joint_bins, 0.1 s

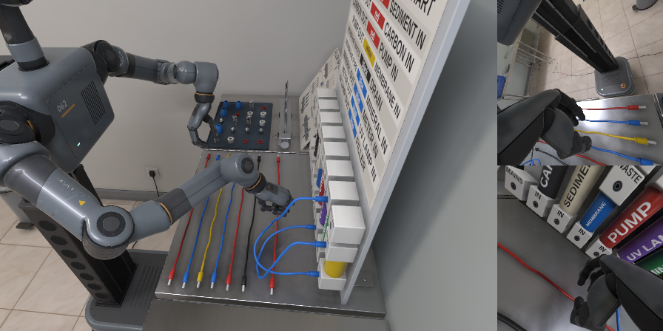R joints 52 33 -67 85 26 -65 70, 660 -49 46, 0 0 -100, 100 1 0, 10, tips 17 28 108, 26 65 109, 6 44 75, -13 40 67. L joints 19 56 -19 137 85 -96 -85, 417 166 154, 42 -2 -91, 72 61 33, 29, tips 17 -24 123, 26 -70 125, 6 -70 124, -15 -70 121. Torso joints 767. Base. Camera 664 -667 791, -10 74 -67, 99 11 -3

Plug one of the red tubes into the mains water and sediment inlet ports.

128 121 126 119 125 130 131 26 128 128 128 128 128 128 128 128 128 128 128 128 128 128 128 128 128 128 128 77 128 128 128 128 128 128 128 128 128 128 128 128 128 128 128 128
